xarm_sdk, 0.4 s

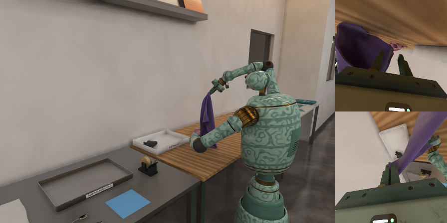R 536 -103 463, 64 28 -72, -77 20 -61, 3. L 564 -15 66, 42 -83 -37, 89 45 0, 39. Base. Camera -448 1374 706, 69 -69 -22, -71 -71 -1
right.set_servo_cartesian([536.4, -102.8, 462.8, -139.6, 20.1, -88.0])
right.set_gripper_position(22)
left.set_servo_cartesian([563.8, -15.0, 65.6, -179.4, 68.0, 117.3])
left.set_gripper_position(302)
base.move(0.0, 0.0, 0.0)

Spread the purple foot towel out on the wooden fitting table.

right.set_servo_cartesian([536.3, -102.6, 463.0, -139.5, 20.0, -87.9])
right.set_gripper_position(0)
left.set_servo_cartesian([564.2, -16.0, 65.6, -179.6, 68.0, 117.2])
left.set_gripper_position(171)
